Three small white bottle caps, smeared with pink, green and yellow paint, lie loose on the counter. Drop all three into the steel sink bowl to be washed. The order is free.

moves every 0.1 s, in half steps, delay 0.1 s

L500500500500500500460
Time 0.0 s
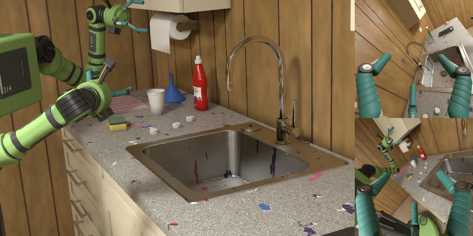C515 R448573605525507597597497475102e372599563 L465537719572507431431516429102e409601766

L504512502502496502500
L507532505507492507500
L517564510512486516500
L525592513517478522500
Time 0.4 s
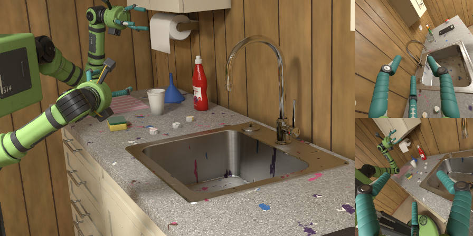C515 R448573605525507597597497475102e372599563 L466541720574511434433516428062e407602766

L530614518521472527500
L534626520524468531500
L536632522526468531500
L536634522526468533500
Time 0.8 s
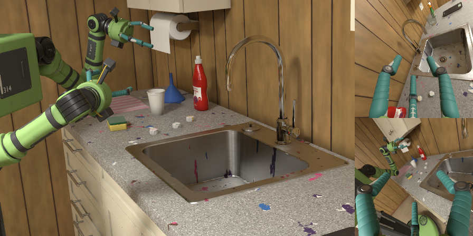C515 R448573605525507597597497475102e372599563 L471559722580530449443516420062e401606766

L536634522526468531500
L534634522526468533500
L531634524526468533500
L531634524528466534500
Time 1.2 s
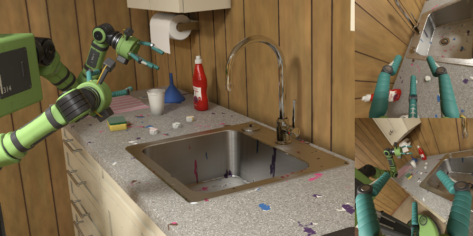C515 R448573605525507597597497475102e372599563 L477581726580551468454518413062e395608767

L529634524528466532500
L528632521528466532500
L522632519526468531500
L518626518525470529500
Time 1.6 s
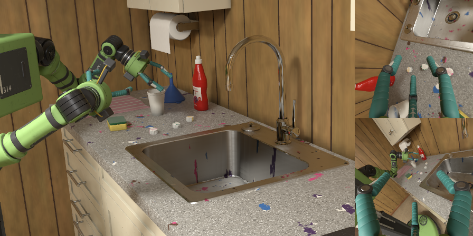C515 R448573605525507597597497475102e372599563 L481602729573567492467525409062e395606768

L512610514521474525500
L507586511518480520500
L503558506510486513500
L502534504507492509500
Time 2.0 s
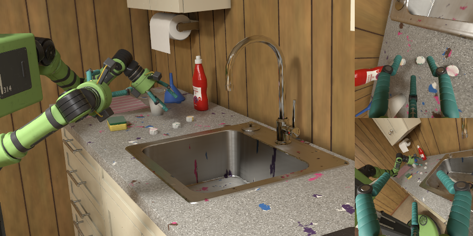C515 R448573605525507597597497475102e372599563 L483618731565576508475531408062e399606767

hold
L500506500
hold
hold
L502502500
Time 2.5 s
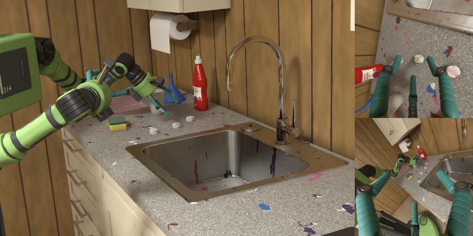C515 R448573605525507597597497475102e372599563 L483620732563577510476532408062e399606767

L507514505
L515528512
L522546517500498500500
L528554520
L528554516
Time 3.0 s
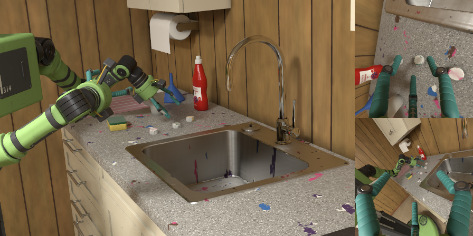C515 R448573605525507597597497475102e372599563 L486624733563577511476532408062e398607766

L525548511
L519538508
L515528506498500500465
L510518503
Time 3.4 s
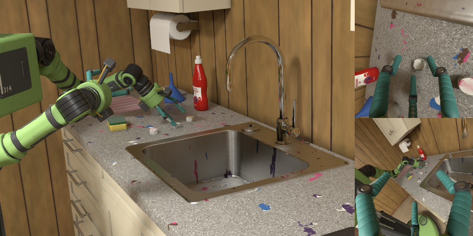C515 R448573605525507597597497475102e372599563 L489631735563577511477532408062e397608765

L506510501
hold
L502500500
hold
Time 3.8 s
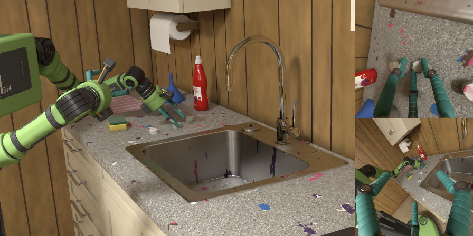C515 R448573605525507597597497475102e372599563 L490633735563577510477531408036e397609765

L500494500
L500476498e510498497
L503456494
L505440489
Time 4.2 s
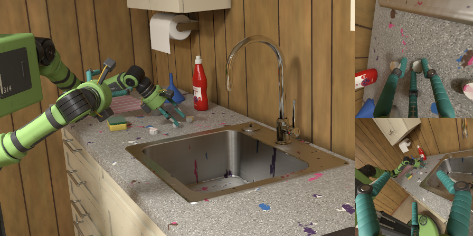C515 R448573605525507597597497475102e372599563 L491631735563577510477531408036e398609765

L506438485
L506454487
hold
hold
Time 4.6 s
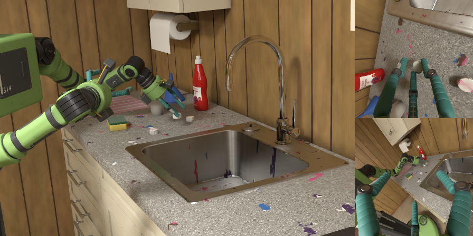C515 R448573605525507597597497475102e372599563 L491623733563577510477531408036e403606765

L500498500
hold
hold
L505474489
L511446477e544472499
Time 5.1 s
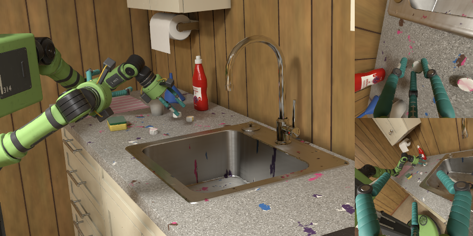C515 R448573605525507597597497475102e372599563 L491622733563577510477531408036e404606764

L519412456e578438503
L525394441500498502500e600410504
L533390423e613410480
L541398412500498502500e616420454
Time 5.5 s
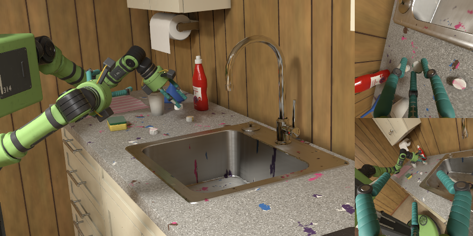C515 R448573605525507597597497475102e372599563 L494609726563577511477531408036e418595764

L549426393500498502500e609438431
L555460380e599450417
L555504376e580460419
L553544380e561470427
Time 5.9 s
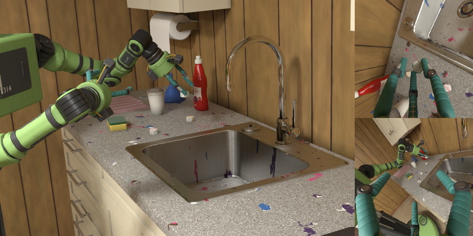C515 R448573605525507597597497475102e372599563 L501599712561578512478531408036e431588756

L547582395500500498500e541484441
L539606408e527506441
L533624423498498500500
L528634433
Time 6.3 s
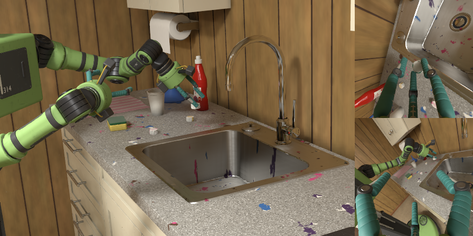C515 R448573605525507597597497475102e372599563 L509610693561578513479532408036e440586742

L523640442
L520644450500500500500e494546449
L515648458500500500500e496536451
L515650463e502522452
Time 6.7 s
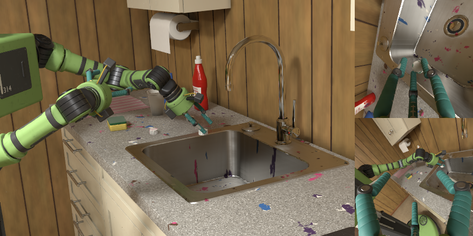C515 R448573605525507597597497475102e372599563 L513632684560579514480532407036e440593733

L512652469498500500500e504516452
L509648473498500500500e505516446
L507634479e505512446
L504616482498500502500e503510446
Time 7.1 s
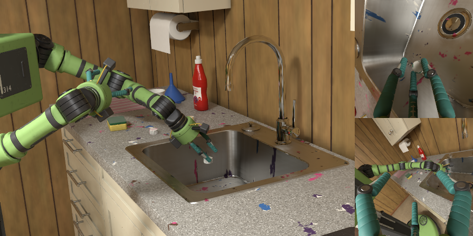C515 R448573605525507597597497475102e372599563 L516655679560579514480532407036e441595724

L501588488e500510454
L499564492498500502526e498508464
L498538496e498504480
hold
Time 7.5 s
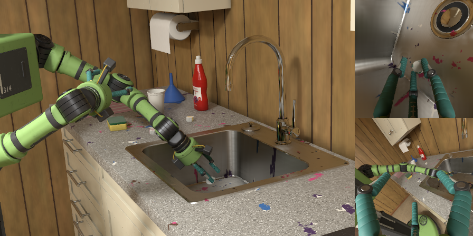C515 R448573605525507597597497475102e372599563 L516669677560579514481531407047e441596718

hold
L500502500500500500500
hold
hold
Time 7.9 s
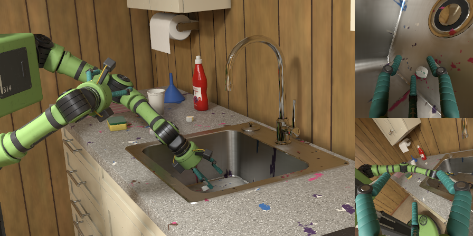C515 R448573605525507597597497475102e372599563 L516671677560579514480531407062e441596717

hold
hold
L498478500
L498452500500498498500
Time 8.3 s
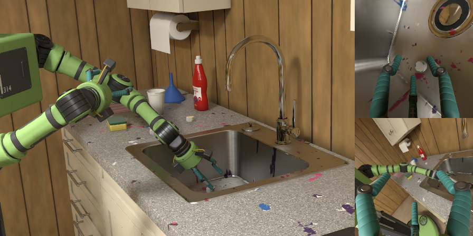C515 R448573605525507597597497475102e372599563 L516670677560579514480531407062e441596718

L500412502
L499384506
L499362512500498498500
L496352516
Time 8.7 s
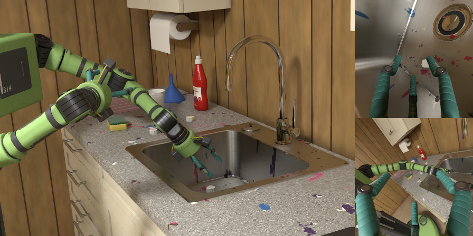C515 R448573605525507597597497475102e372599563 L516654678561578514482531407062e443590725

L495350524500496498500
L492352533
L488358551502496498500
L481368570
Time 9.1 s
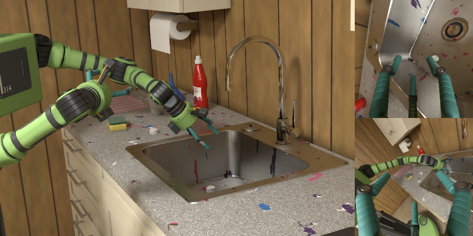C515 R448573605525507597597497475102e372599563 L515631682561577515483531406062e445580734

L474392596502496498500
L468420617
L464452633
L461480642500496500500
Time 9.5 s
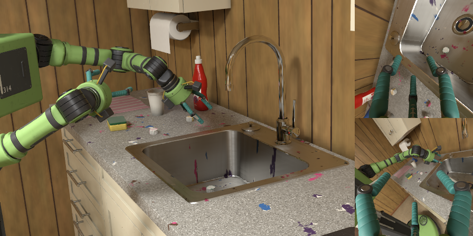C515 R448573605525507597597497475102e372599563 L510616698562577516485532406062e440573750

L460504646500496498500
L460516648
L460522646
L460524646500498498500
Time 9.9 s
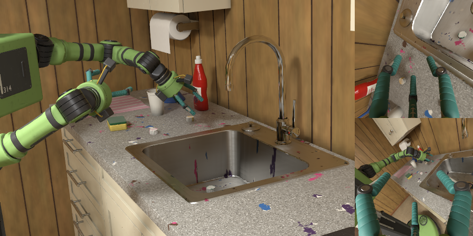C515 R448573605525507597597497475102e372599563 L504617722563576518487532406062e427569768

L461522640
L462520632500496498500
L469514609
L476510584
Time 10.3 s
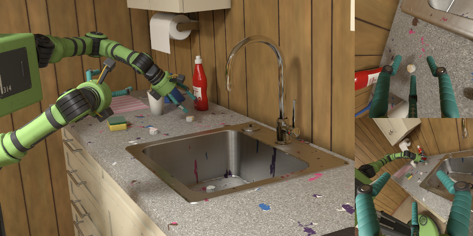C515 R448573605525507597597497475102e372599563 L498621743563575518489532406062e413561779

L486506553
L492502529
hold
L499500506
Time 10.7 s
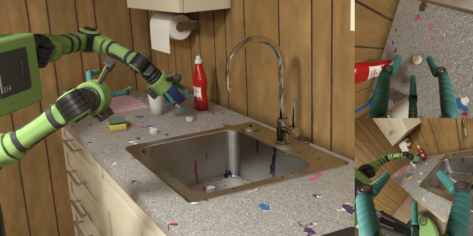C515 R448573605525507597597497475102e372599563 L496621750563575519489532406062e409559782

hold
hold
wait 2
L507512505
L515524512
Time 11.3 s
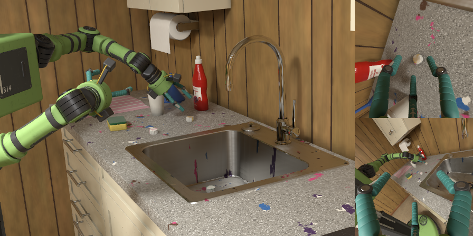C515 R448573605525507597597497475102e372599563 L496621750563575519489532406062e408558782

L524540519502500500500
L529548524
L530548520
L526544515
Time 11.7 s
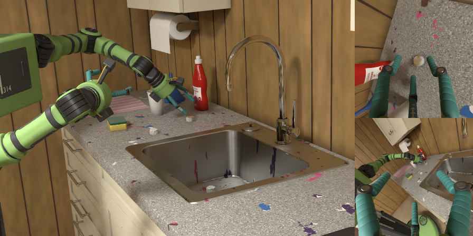C515 R448573605525507597597497475102e372599563 L500627753563575519489533406062e411561780

L521532511
L513524506500500500465
L508516503
L504510500
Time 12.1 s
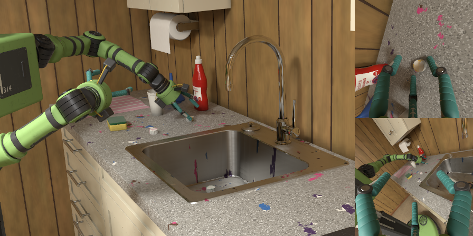C515 R448573605525507597597497475102e372599563 L503632755563575519489533406057e413563779

hold
L502500502
hold
L502494500
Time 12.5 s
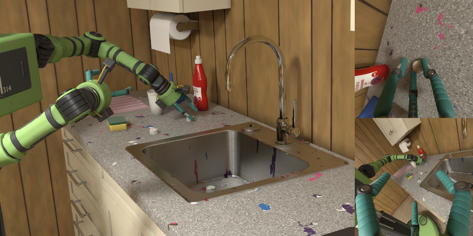C515 R448573605525507597597497475102e372599563 L504633755563575519489533406036e414563779

L502476498
L501456494
L501440488
L502438484
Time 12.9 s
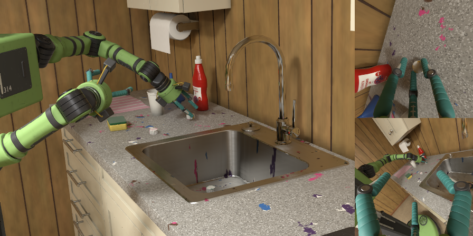C515 R448573605525507597597497475102e372599563 L504629755563575519489533406036e413563779

L504454486
hold
hold
hold
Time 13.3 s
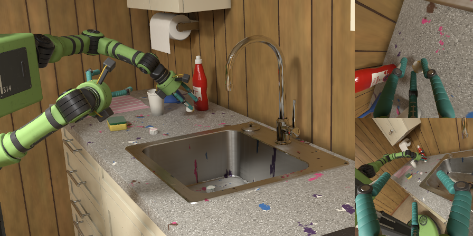C515 R448573605525507597597497475102e372599563 L504622753563575519489533406036e413561780

hold
hold
L507498475500502500500
L517496446500504500500
L529494409500506500500e552524466
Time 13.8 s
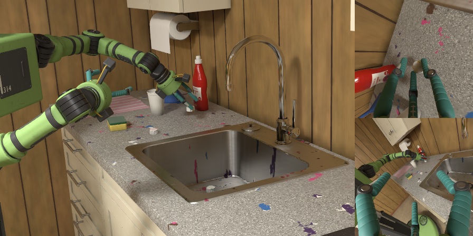C515 R448573605525507597597497475102e372599563 L505622750563575519488533406036e414562779

L538494386500508500500
L544494370502510500500
L545492364502512498500
L543496360500512498500
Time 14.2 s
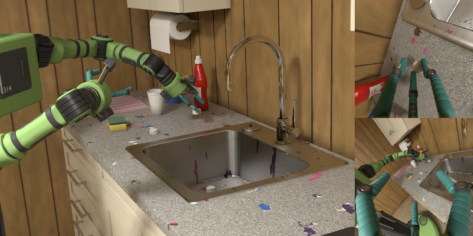C515 R448573605525507597597497475102e372599563 L511621731564575516484533407036e425567770

L543498360500512498500
L543506360498512498500
L543514362500512500500
L543530364500512498500
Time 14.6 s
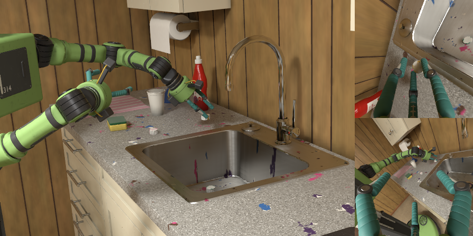C515 R448573605525507597597497475102e372599563 L517621712565575512479533408036e434572760

L542546370500510498500
L537570382500510498500
L533588395500512500500
L527608411500512500500
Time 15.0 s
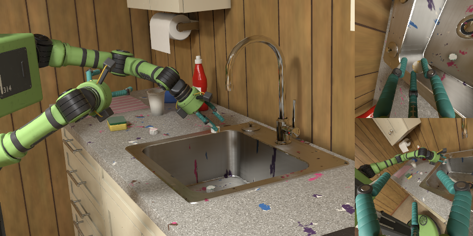C515 R448573605525507597597497475102e372599563 L525631689566575508473534410036e444579739

L523620426498512498500
L517630440498512498500
L514630453498512498500
L508622465500510500500
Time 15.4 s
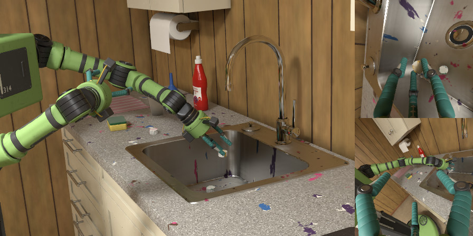C515 R448573605525507597597497475102e372599563 L528650678567574504468534411036e444588725

L505606474500510498500
L504580482
L501558490500506500527
L500534496
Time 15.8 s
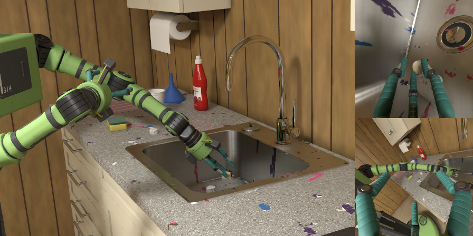C515 R448573605525507597597497475102e372599563 L529664674567574501464534413036e442594715

hold
hold
hold
hold
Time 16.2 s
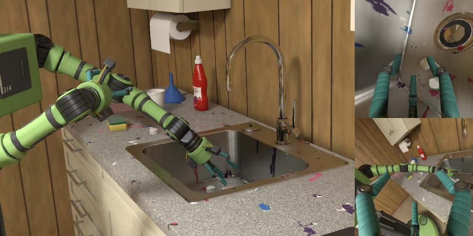C515 R448573605525507597597497475102e372599563 L529666674567574501463534413063e442595714

hold
hold
L492480501500502500500
L482456502500506500500e510478554
L463422504500510500500e511462588
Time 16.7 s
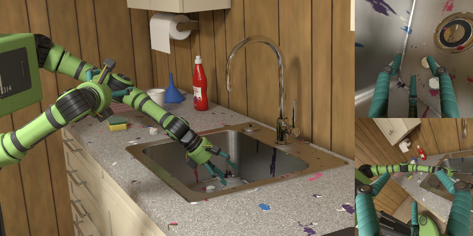C515 R448573605525507597597497475102e372599563 L529666674567575501463534413063e442595714

L449396506500516502500
L436380512500518504500
L429372520502520504500
L422374529502520504500
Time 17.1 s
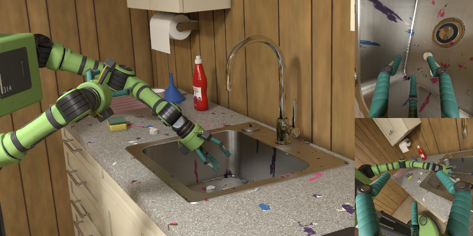C515 R448573605525507597597497475102e372599563 L521649675566575495456533417063e443586734

L417378538502520504500
L411390554502520504500
L407402565502520504500
L402420581502520504500
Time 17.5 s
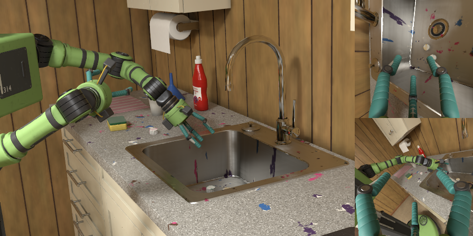C515 R448573605525507597597497475102e372599563 L510633680564576489448533421063e440579747

L398436590502520504500
L395456598502520504500
L393472602500520504500
L391488604500520504500
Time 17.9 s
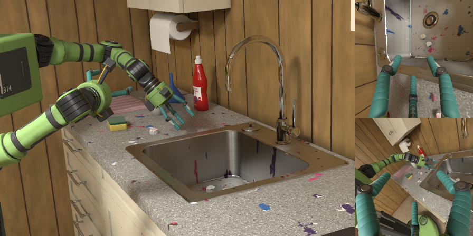C515 R448573605525507597597497475102e372599563 L492621696561577482438532429063e425567771

L389498603502520504500
L389506599502520504500
L392508592502518504500e366426558
L408508573500516504500e385440538
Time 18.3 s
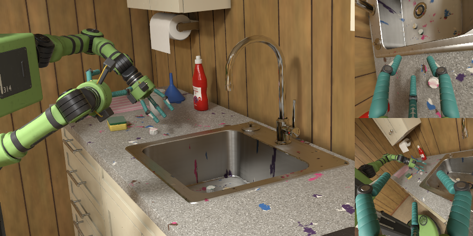C515 R448573605525507597597497475102e372599563 L477620710558578477431532435063e409559782

L431506552500512502500
L458504531500508502500
L478504517
hold
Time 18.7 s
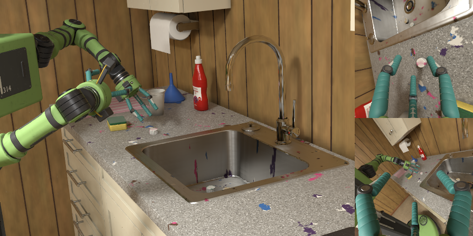C515 R448573605525507597597497475102e372599563 L464621720555579472426531440063e392550787

L496502503
hold
hold
hold
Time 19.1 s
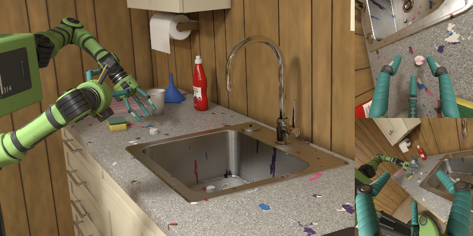C515 R448573605525507597597497475102e372599563 L463621721555579472426531441063e391549787

hold
L508514501
L514528502
L522544501
L526550499
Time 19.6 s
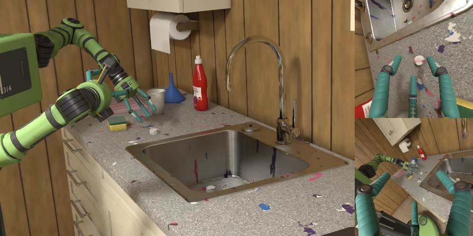C515 R448573605525507597597497475102e372599563 L464623721555579472425531441063e394551787

L527548497
L523542495
L517532494
L511524495500500500464
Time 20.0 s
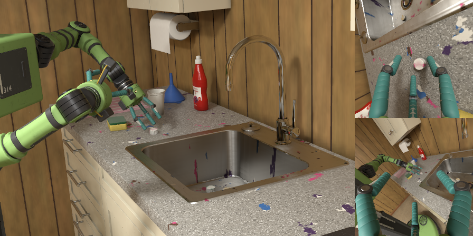C515 R448573605525507597597497475102e372599563 L468631721555579472425531441063e399554786

L506516497
hold
L502504498
hold
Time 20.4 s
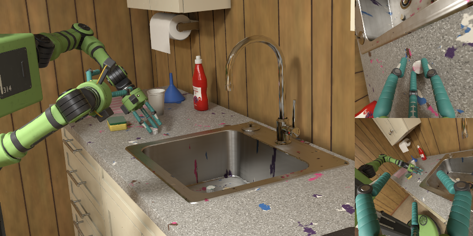C515 R448573605525507597597497475102e372599563 L470633720555579472425531441036e401555785

L502500500
L502494500
L502476498
L502456496
L505440491
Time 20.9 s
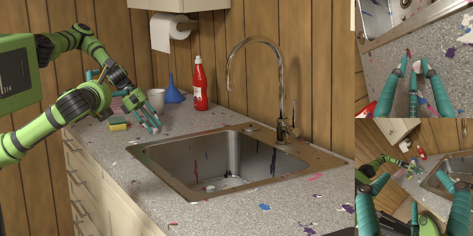C515 R448573605525507597597497475102e372599563 L470632720554579472425530441036e400555785

L508438487
L509454489
hold
hold
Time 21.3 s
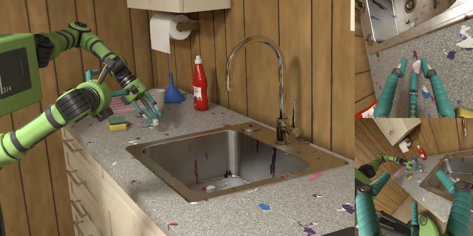C515 R448573605525507597597497475102e372599563 L471623718555579472425531441036e399553786

hold
hold
L517498478
L534498454500498500500
